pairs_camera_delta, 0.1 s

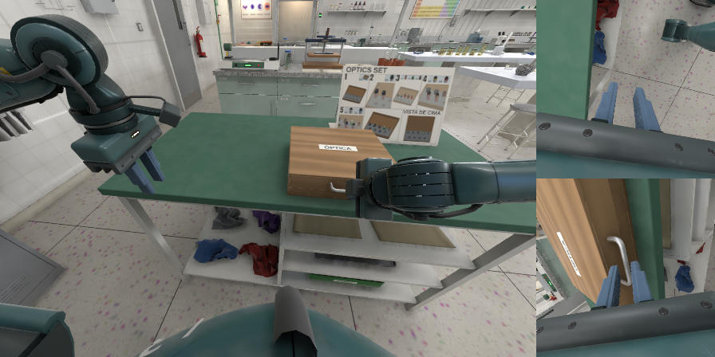R 207 30 434, 8 10 99, -6 99 -9, 17. L -225 6 347, 0 71 71, -12 70 -70, 24. Base. Head 6 40. Camera 1182, 0 -77 -64

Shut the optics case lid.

R: position x=+2 y=-2 z=-12 rotation rx=+0.5 ry=-0.7 rz=+0.1 grip=+40 | base forward=+0 left=+0 turn_left=+0.0
